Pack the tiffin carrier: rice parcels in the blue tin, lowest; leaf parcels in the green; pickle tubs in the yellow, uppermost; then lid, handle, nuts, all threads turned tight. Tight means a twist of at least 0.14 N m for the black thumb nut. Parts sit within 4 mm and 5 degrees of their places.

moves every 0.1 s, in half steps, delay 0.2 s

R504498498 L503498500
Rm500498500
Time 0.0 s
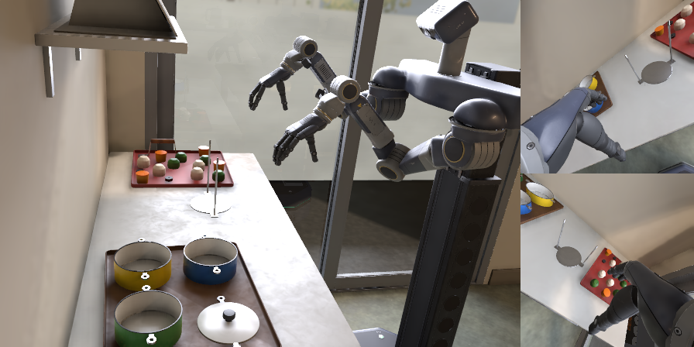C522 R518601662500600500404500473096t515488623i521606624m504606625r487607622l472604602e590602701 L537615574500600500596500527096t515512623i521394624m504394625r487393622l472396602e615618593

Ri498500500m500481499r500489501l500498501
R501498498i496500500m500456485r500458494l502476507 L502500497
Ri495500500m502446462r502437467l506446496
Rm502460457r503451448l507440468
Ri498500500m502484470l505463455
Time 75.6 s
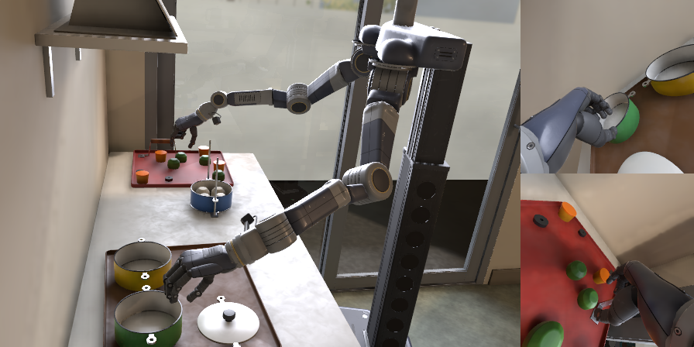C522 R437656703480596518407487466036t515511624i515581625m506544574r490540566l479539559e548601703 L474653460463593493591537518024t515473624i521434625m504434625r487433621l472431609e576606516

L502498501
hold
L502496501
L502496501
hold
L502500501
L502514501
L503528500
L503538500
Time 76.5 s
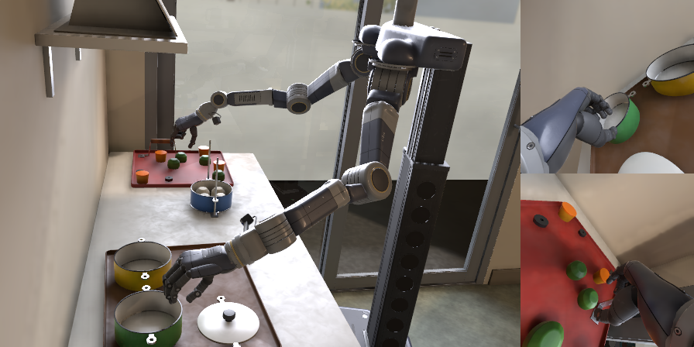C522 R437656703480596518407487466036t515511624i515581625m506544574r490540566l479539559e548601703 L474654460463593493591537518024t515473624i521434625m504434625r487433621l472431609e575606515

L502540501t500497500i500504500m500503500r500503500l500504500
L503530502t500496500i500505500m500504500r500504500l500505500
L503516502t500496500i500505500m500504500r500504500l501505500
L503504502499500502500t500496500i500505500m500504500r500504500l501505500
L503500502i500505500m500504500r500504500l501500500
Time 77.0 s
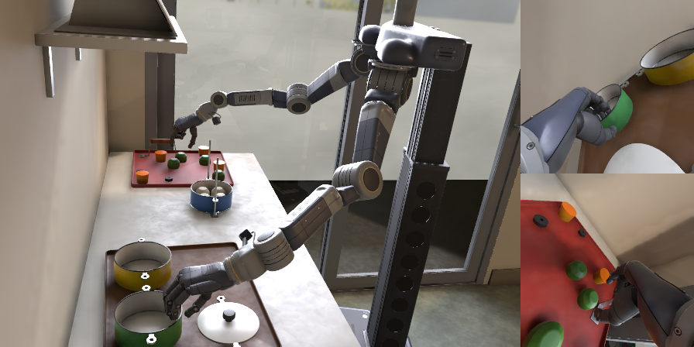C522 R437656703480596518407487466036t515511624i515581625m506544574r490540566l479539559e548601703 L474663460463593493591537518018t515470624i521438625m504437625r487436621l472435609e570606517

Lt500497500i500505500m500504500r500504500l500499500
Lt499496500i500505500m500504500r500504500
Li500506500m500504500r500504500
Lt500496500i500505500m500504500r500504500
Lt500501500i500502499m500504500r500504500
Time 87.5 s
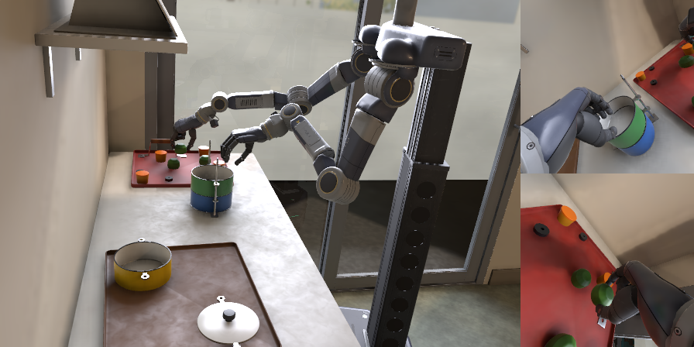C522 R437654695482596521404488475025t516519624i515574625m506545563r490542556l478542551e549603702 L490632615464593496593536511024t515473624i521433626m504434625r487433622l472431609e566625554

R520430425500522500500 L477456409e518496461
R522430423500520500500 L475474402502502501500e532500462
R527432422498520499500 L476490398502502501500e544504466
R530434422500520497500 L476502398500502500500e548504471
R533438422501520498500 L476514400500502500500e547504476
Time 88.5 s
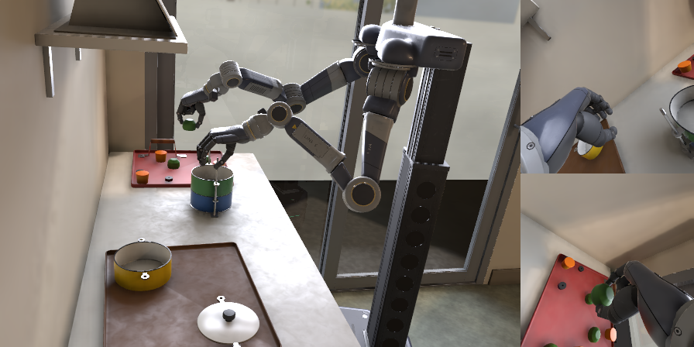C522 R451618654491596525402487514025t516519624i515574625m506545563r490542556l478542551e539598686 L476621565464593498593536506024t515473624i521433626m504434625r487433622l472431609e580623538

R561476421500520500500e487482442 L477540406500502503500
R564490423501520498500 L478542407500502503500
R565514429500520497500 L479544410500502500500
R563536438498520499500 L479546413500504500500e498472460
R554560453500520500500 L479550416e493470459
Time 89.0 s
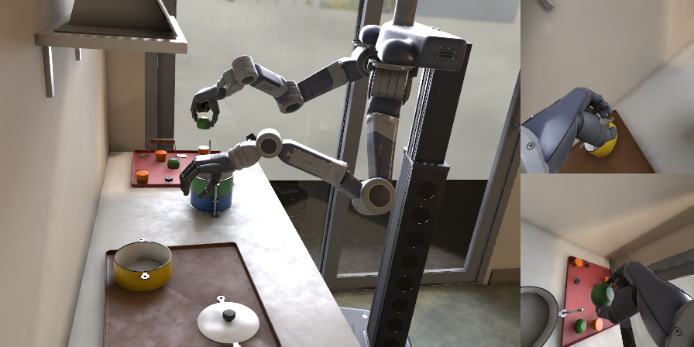C522 R467610632496596527406487532025t516519624i515574625m506545563r490542556l478542551e535593670 L469632538463593499593537504024t515473624i521433626m504434625r487433622l472431609e585621531

R543580467501520498500 L479550416499502502500e488470463
R530584480500518497500 L482550425e482472468
R517576491498516499500 L485546435
R508560499500512500500 L490538454499500502500
R506542502500508500500 L494528472
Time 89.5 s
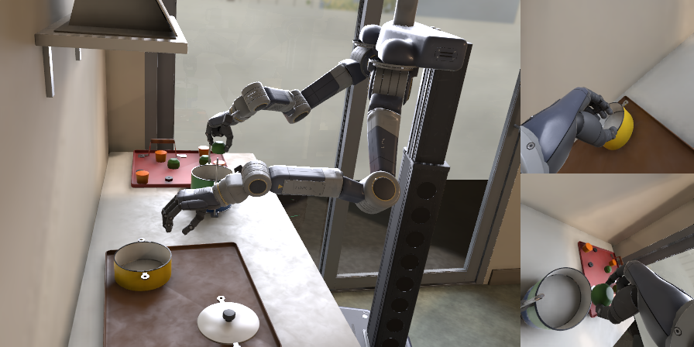C522 R479625619501596527413488548025t516519624i515574625m506545563r490542556l478542551e541599659 L463645516463593500593537502024t515473624i521433626m504434625r487433622l472431609e583613521

R503520502 L499514489
hold
hold
hold
hold
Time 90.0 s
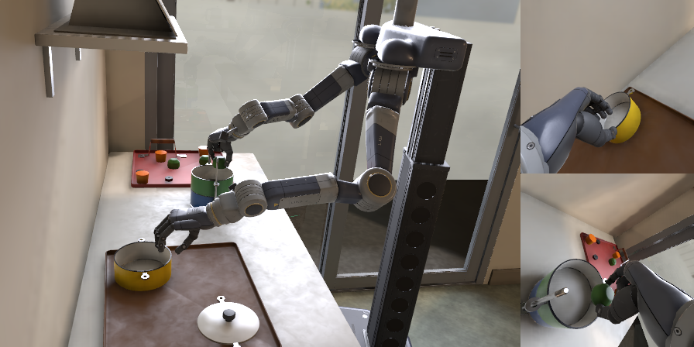C522 R481637619504596526417488555025t516519624i515574625m506545563r490542556l478542551e543601657 L461653507463593500593537501024t515473624i521433626m504434625r487433622l472431609e580611519

hold
hold
L502498507500502500500
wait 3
R502512501
R500528503500502503500
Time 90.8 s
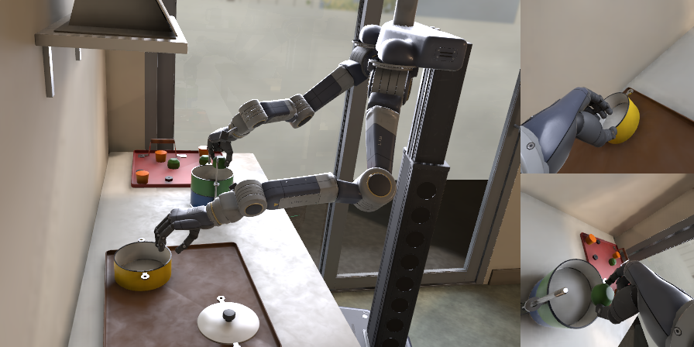C522 R481637619504596526417488555025t516519624i515574625m506545563r490542556l478542551e543601657 L461653507463593500593537501024t515473624i521433626m504434625r487433622l472431609e580611519

R502542504
R503550502
R502546501 L503496502
R503536502
R503524502
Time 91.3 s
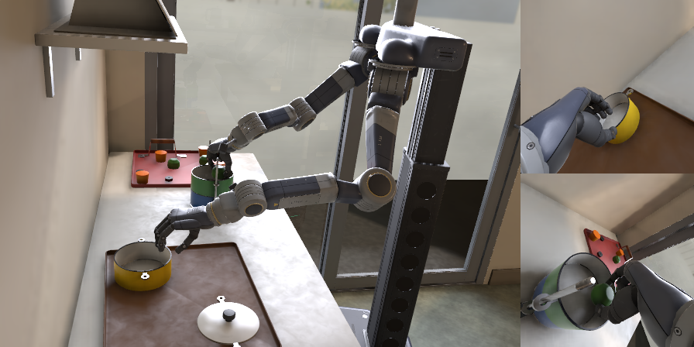C522 R480648619503596527418487556025t516519624i515574625m506545563r490542556l478542551e545603656 L461653507463593500593537501024t515473624i521433626m504434625r487433622l472431609e580611519

R502514501t500511498i501488498r500501499
R502506501t500504500i500496500r500501500
R503502502t500499500i500501500r500499500
R503500502t500498500i500502500r500499500
Rt500497500i500503500
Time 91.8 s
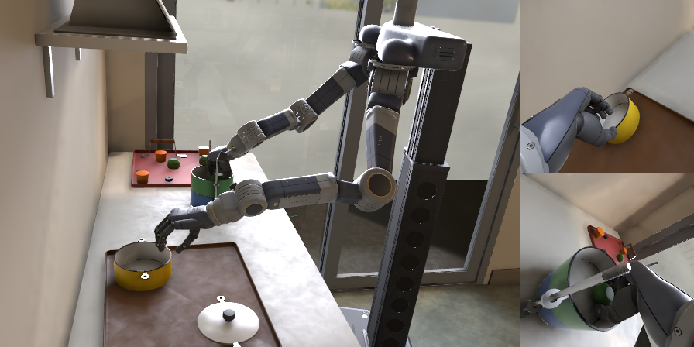C522 R480653619503596527418487556026t516518624i515575626m506545563r490543556l478542551e546605655 L461653507463593500593537501024t515473624i521433626m504434625r487433622l472431609e580611519

Rt500496500i500504500
Rt500495500i500505500m500499505r500499502l500498504
Rm500498507r500499506l500499503
Rm500498507r500499505l501498506
Rm500500506l501499504
Rm500501504r500500502l501499504
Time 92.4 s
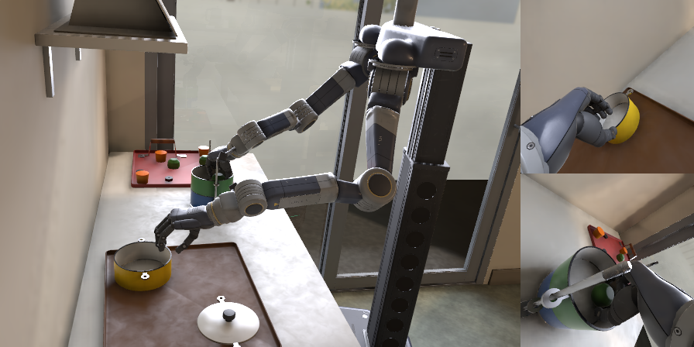C522 R480653619503596527418487556034t515513624i515581626m506543567r490541559l478540554e546605655 L461653507463593500593537501024t515473624i521433626m504434625r487433622l472431609e580611519

R503496502m500501503r500500502l500500502
R503482502r500500502l500500502
R502462501r500500502
R500436503496500502500r500500502e484484511
R501418506492500504500e481484518
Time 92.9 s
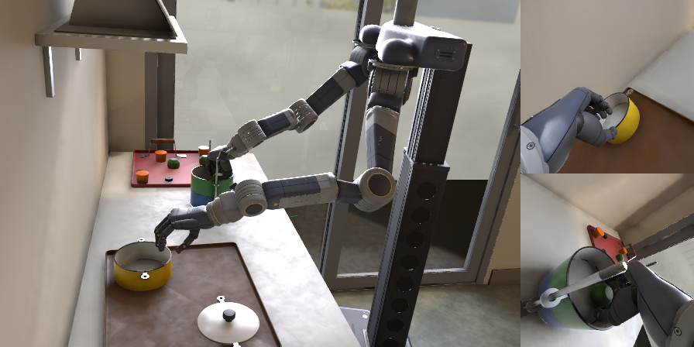C522 R481652619503596527418487556035t515512624i515581626m506543574r490540563l479539559e546605656 L461653507463593500593537501024t515473624i521433626m504434625r487433622l472431609e580611519

R496404515489502507500e480484522
R492398524488502509500
R479402540487502507500
R468418554487502507500
R453444570485502509500
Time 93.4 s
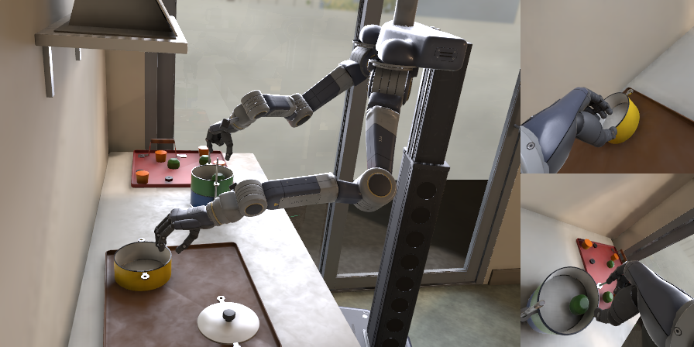C522 R479629621498598519419487557036t515512624i515581626m506544574r490540566l479539560e542601661 L461653507463593500593537501024t515473624i521433626m504434625r487433622l472431609e580611519

R446472582485504509500
R444500588487504510500
R444520588487502510500
R444534586487502510500e515516552
R446544582485502509500e518516549
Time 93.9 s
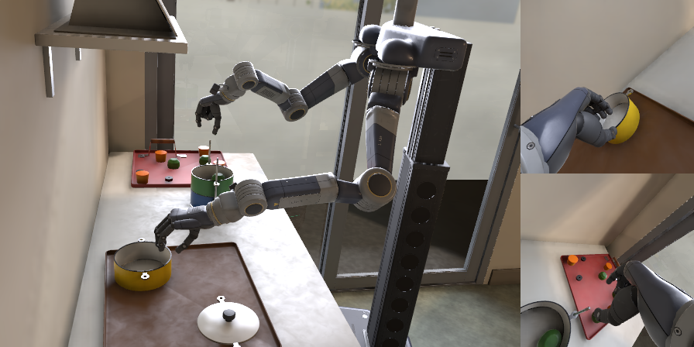C522 R465617640491599506421489561036t515512624i515581626m506544574r490540566l479539560e540601674 L461653507463593500593537501024t515473624i521433626m504434625r487433622l472431609e580611519

R449552579485502509500
R450556578486502512500
R452560574486502512500
R455564574485502509500
R455568571485502509500
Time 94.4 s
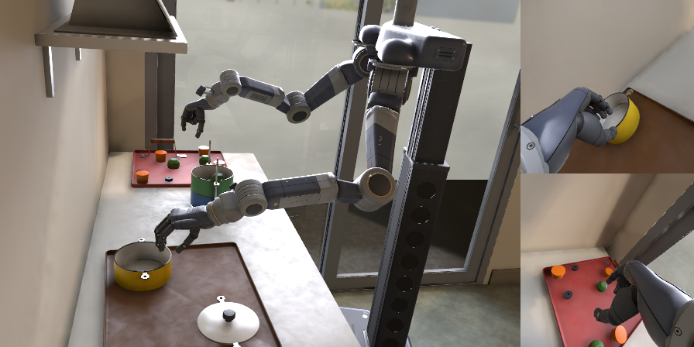C522 R450629661482598493423491564036t515512624i515581626m506544574r490540566l479539560e545606686 L461653507463593500593537501024t515473624i521433626m504434625r487433622l472431609e580611519

R456570570486504512500
R462570562487504510500
R468564551488502509500
R477550536491502508500
R487536523495502506500
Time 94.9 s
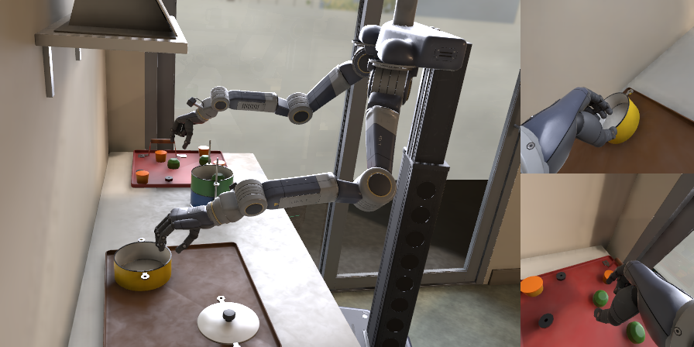C522 R437648680474595481426493567036t515512624i515581626m506544574r490540566l479539560e547607690 L461653507463593500593537501024t515473624i521433626m504434625r487433622l472431609e580611519

R497520510498500503500
hold
hold
hold
hold
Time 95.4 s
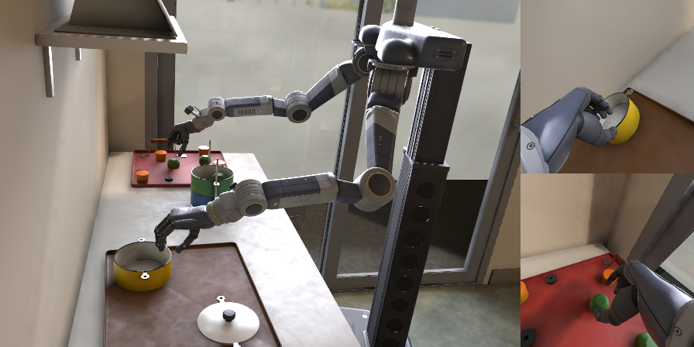C522 R433656686470593477426493567036t515512624i515581626m506544574r490540566l479539560e546606690 L461653507463593500593537501024t515473624i521433626m504434625r487433622l472431609e581611519

R502516501
R503536500
R503544500499502502500
R503546502t499504500i500496500
R503534502t499512500i500488500
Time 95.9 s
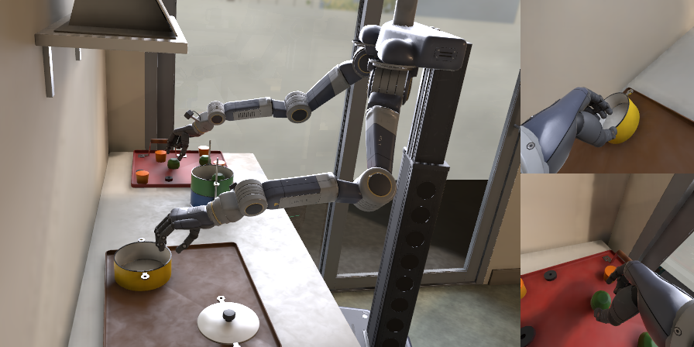C522 R433662685470593477426493567036t515512624i515581626m506544574r490540566l479539560e546606689 L461653507463593500593537501024t515473624i521433626m504434625r487433622l472431609e580611519

R503518500t500512500
Rt501504499i501496499
Rt501507498i502492498m500500498r500500498l500500498
R503504502t501512498i502487497m500500497r500500497l501500497
Rt500513498m500500497
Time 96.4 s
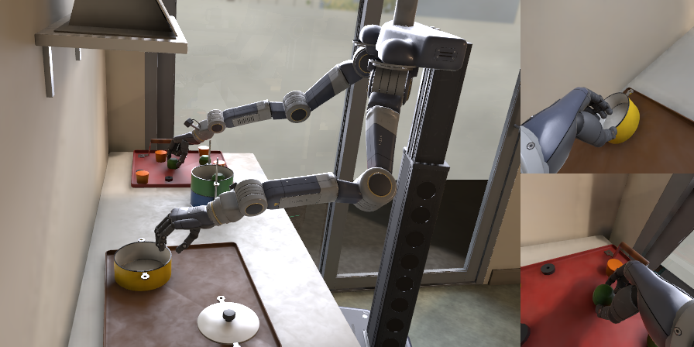C522 R433668685469592477427493568026t515518624i515575625m507544574r490540565l479539560e545605687 L461653507463593500593537501024t515473624i521433626m504434625r487433622l472431609e580611519

R504500501t500514498i501486498m500500497r500500497l501501497
Rm500500497r500500497
Rm500500497l500500498
Ri501486497m500500497r500500497l500500498
R503498502
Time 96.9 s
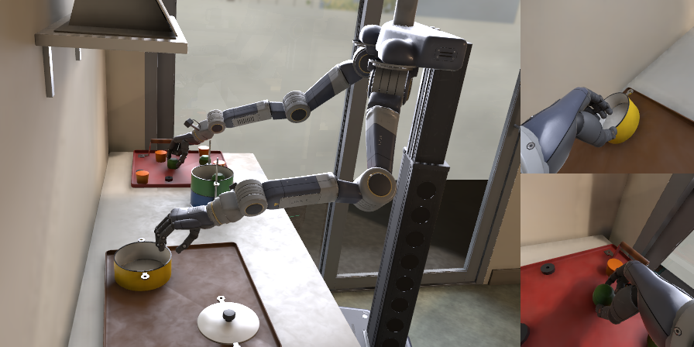C522 R433668685469592477427493568024t515519624i515574625m507544569r490540561l479540555e545605687 L461653507463593500593537501024t515473624i521433626m504434625r487433622l472431609e580611519

R504484501m500500497r500501497l500501498
R505466496500498500500
R508442486500496500500e511506519
R518426473500496500500m500501498r499501499l500501499e515510519
R527418452500494500500
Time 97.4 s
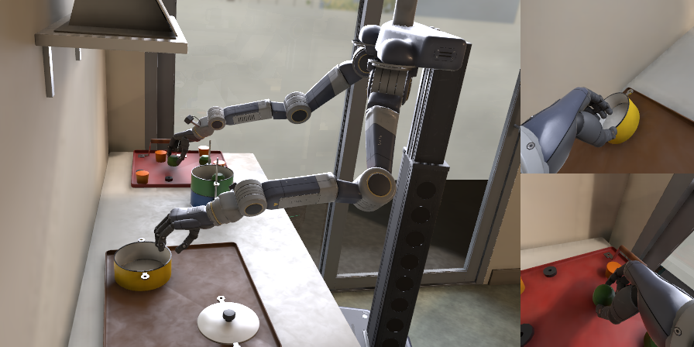C522 R433663684470592476426493567025t515519624i515573625m507544565r491541557l479541552e546606688 L461653507463593500593537501024t515473624i521433626m504434625r487433622l472431609e580611519

R533420437500494500500
R536426427500494500500r500502499l500500499
R540434419501492498500
R543440415
R546446412498494499500
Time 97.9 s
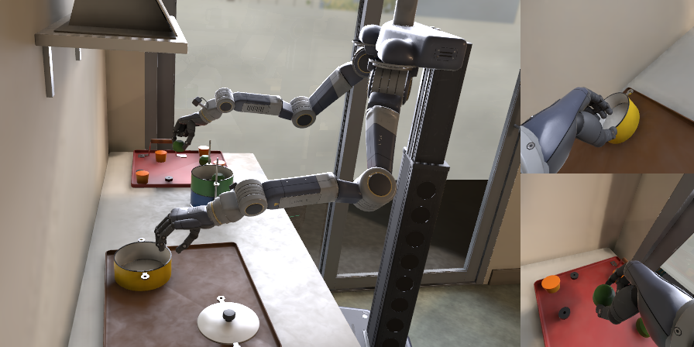C522 R441643669471592475423493563025t515519624i515573625m507545563r490543556l478542551e551610690 L461653507463593500593537501024t515473624i521433626m504434625r487433622l472431609e580611519

R545452409498492499500e493498479
R547458407500492500500e490494477
R546464404500494500500e489496471
R548470406500494500500e489494466
R548476406500494500500e488494463
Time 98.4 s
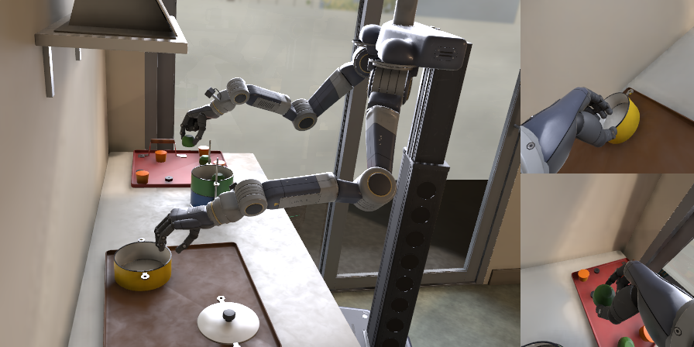C522 R453630644473593474419493559025t515519624i515573625m507545563r490543556l478541551e551611684 L461653507463593500593537501024t515473624i521433626m504434625r487433622l472431609e580611519

R549484404498494499500
R549496404498494499500
R548510406500494500500
R543532419501494498500
R532548439500494500500
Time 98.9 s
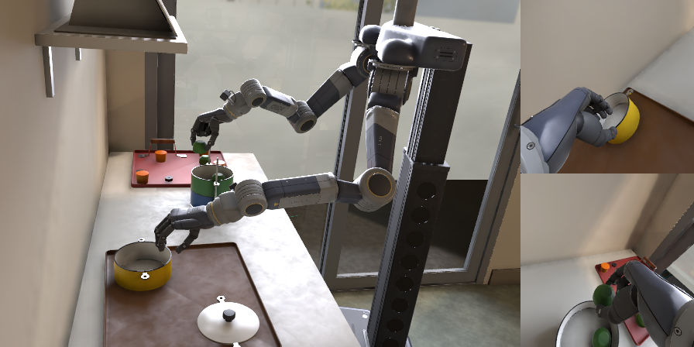C522 R466626616474592472416493554025t515519624i515573625m507545563r490543556l478541551e549611674 L461653507463593500593537501024t515473624i521433626m504434625r487433622l472431609e580611519

R520550465500494500500
R510540487
R506522499
hold
R502498501
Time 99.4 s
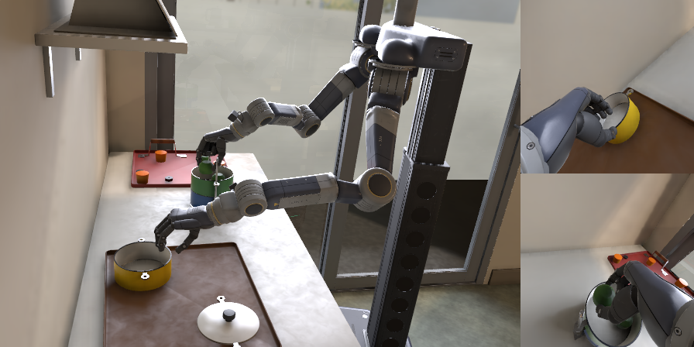C522 R471638604476593472414493551025t515519624i515573625m507545563r490543556l478541551e551613668 L461653507463593500593537501024t515473624i521433626m504434625r487433622l472431609e580611519

hold
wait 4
R502510501499500502500
R500526500
R500542500497500500500e506504505
R502550501e506506505
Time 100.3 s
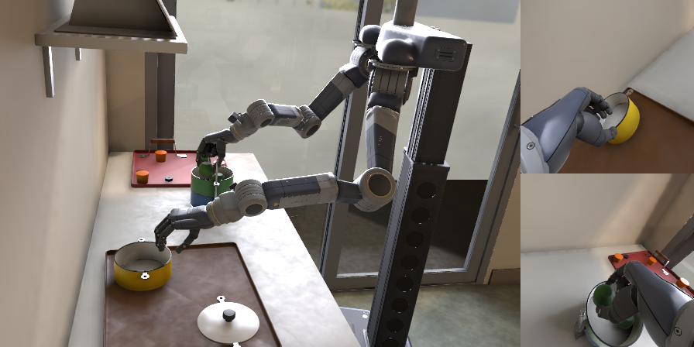C522 R471639604476593472414493551025t515519624i515573625m507545563r490543556l478541551e552613668 L461653507463593500593537501024t515473624i521433626m504434625r487433622l472431609e580611519

R503546502
R503534502
R503522502
R503514502t501511498i501490498
R502508501t500504500i500497500
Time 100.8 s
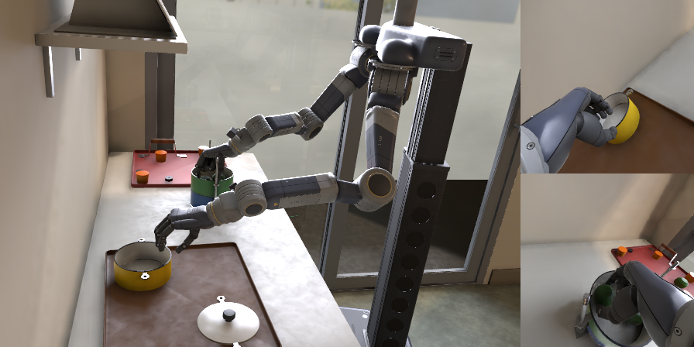C522 R471651604476592471414494551025t515519624i515573625m507545563r490543556l478541551e554615668 L461653507463593500593537501024t515473624i521433626m504434625r487433622l472431609e580611519

Rt500499500i500501500
Rt500498500i500502500
R503500502t500497500i500503500
Rt500496500i500504500
Rt500495500i500505500m500499505r500498504l500500503
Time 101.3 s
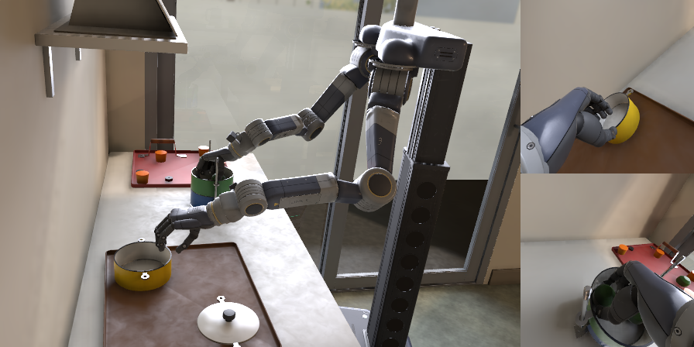C522 R471653604475592470414493551028t514517624i515576625m507545563r490543556l478541551e555616668 L461653507463593500593537501024t515473624i521433626m504434625r487433622l472431609e580611519

Rm500498507l500499503
Rm500499507r500498507l501498506
Rm500500506r500500504l501499503
Rr500500504l500500503
R502494501t501500500l500500502
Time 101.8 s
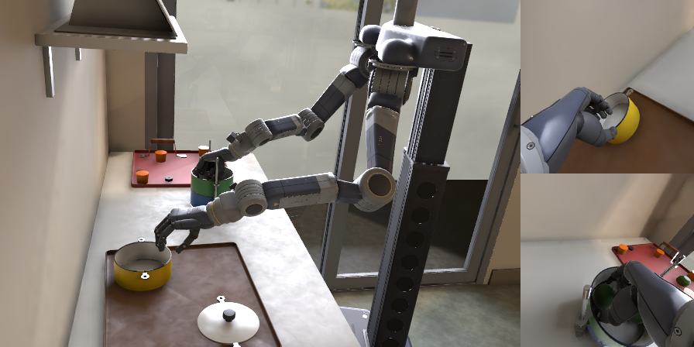C522 R471653604475592471414493551035t514512624i514581625m507543571r490541562l478540556e555616668 L461653507463593500593537501024t515473624i521433626m504434625r487433622l472431609e580611519

R502480501m500500501r500500502
R503460502r500500502
R506438505l501500501
R515426509502498501500r500499501
R546442526502488501500
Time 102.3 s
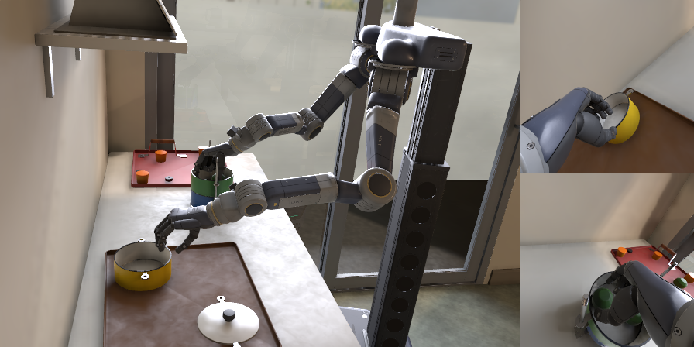C522 R471647604475592470414493551035t515512624i514581625m507543574r490541565l478540558e554615668 L461653507463593500593537501024t515473624i521433626m504434625r487433622l472431609e580611519

R573466549503478500500e546536556
R574484575506474499500e567542567
R556492594506474499500e581540563
R530500605504474501500e584534552
R509508609504474501500e575526540
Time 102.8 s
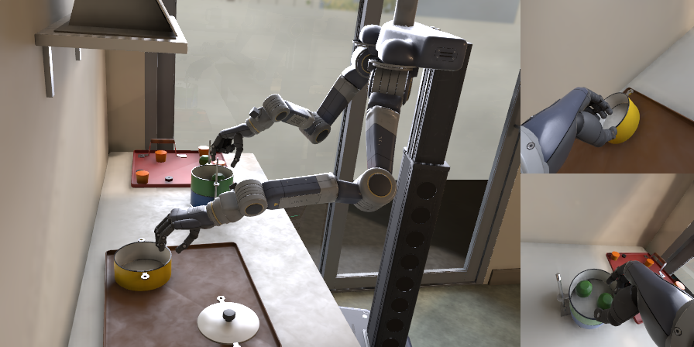C522 R485636617480593470407491536035t515512624i514581625m507543574r490540566l479540559e563621678 L461653507463593500593537501024t515473624i521433626m504434625r487433622l472431609e580611519

R494512609504474501500
R485514607504474501500
R477518608506474499500
R471520606506474499500
R466520605504474501500
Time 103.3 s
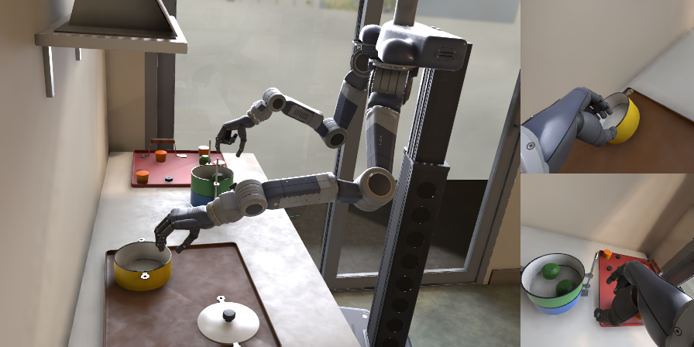C522 R485639646487594469401490512035t515512624i514581625m507543574r490540566l479540559e582628689 L461653507463593500593537501024t515473624i521433626m504434625r487433622l472431609e580611519

R463522603504474501500
R460524601504476501500e468472554
R457526598504476501500
R455528597504474501500
R453528593504474501500
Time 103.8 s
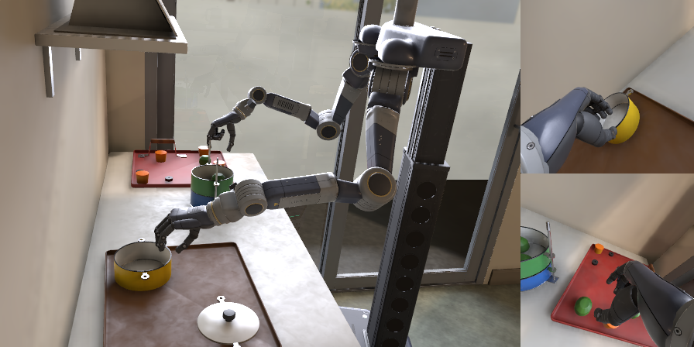C522 R475645674494596471401490488035t515512624i514581625m507543574r490540566l479540559e578623700 L461653507463593500593537501024t515473624i521433626m504434625r487433622l472431609e580611519

R455528587504476501500
R460528575504480501500
R471526554503484502500
R483522535503490502500
R494514518502496501500
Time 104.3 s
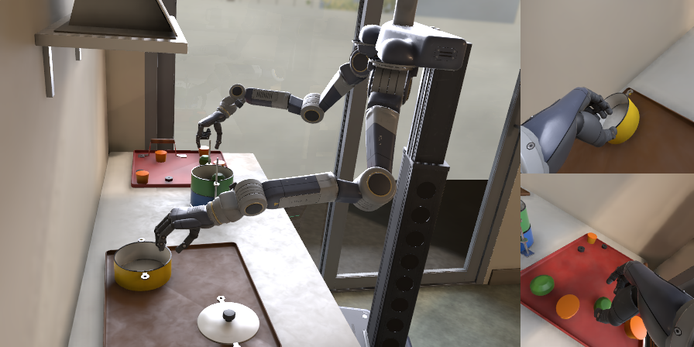C522 R462653697500596474406491466035t515512624i514581625m507543574r490540566l479540559e564611711 L461653508463593500593537501024t515473624i521433626m504434625r487433622l472431609e580611519

hold
hold
hold
hold
hold
